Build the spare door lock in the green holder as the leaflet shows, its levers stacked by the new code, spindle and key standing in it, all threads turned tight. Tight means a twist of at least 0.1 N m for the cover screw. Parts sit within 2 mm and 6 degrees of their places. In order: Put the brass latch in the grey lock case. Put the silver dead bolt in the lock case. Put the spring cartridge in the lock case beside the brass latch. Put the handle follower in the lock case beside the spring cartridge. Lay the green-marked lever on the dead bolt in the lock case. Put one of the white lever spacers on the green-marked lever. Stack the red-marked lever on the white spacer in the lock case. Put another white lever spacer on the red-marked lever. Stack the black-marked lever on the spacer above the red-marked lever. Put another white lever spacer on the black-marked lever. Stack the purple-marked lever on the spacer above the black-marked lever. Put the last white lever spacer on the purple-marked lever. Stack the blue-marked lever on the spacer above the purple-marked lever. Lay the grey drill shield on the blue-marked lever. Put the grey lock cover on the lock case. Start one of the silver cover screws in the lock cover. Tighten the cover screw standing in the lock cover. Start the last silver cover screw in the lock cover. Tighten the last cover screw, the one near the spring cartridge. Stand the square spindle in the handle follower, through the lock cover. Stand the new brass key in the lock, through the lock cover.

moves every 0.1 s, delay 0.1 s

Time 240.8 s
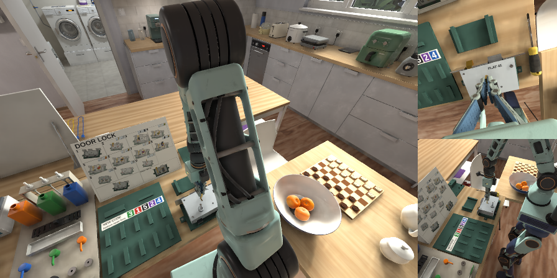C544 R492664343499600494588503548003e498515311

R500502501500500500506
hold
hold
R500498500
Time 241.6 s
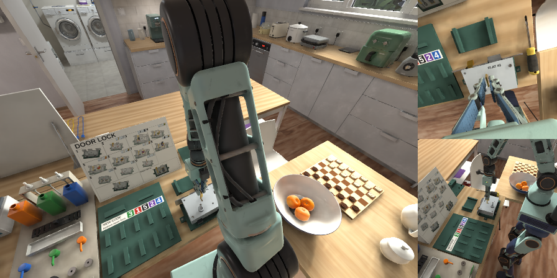C544 R492660343499600494588503548016e499514308

R500468500
R500465500
R500469501
R500476500
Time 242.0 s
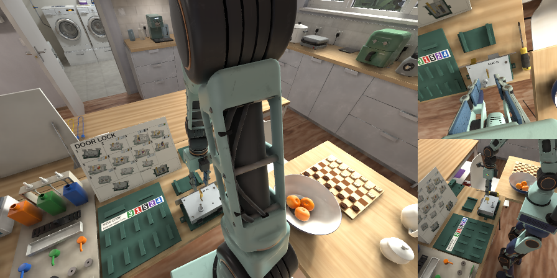C544 R492646343499600494588504548040e504508297

R500483500
R500490500
R500496501
hold
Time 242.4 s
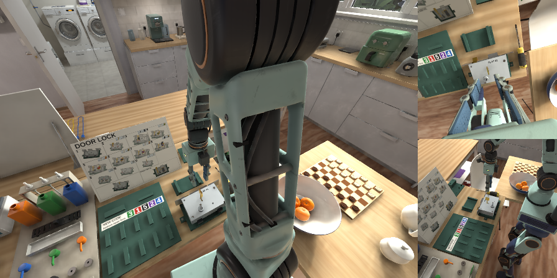C544 R492640343499600494588504548040e508505291

hold
hold
hold
hold
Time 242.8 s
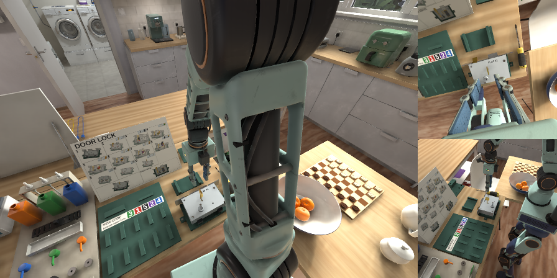C544 R492640343499600494588504548040e508505291

hold
hold
hold
hold
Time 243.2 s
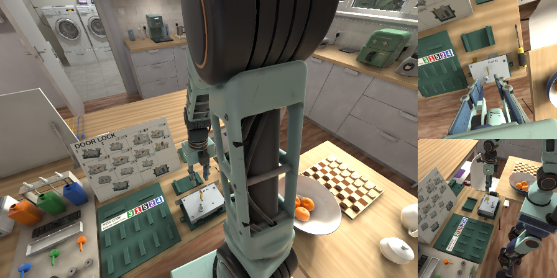C544 R492640343499600494588504548040e508505291

done
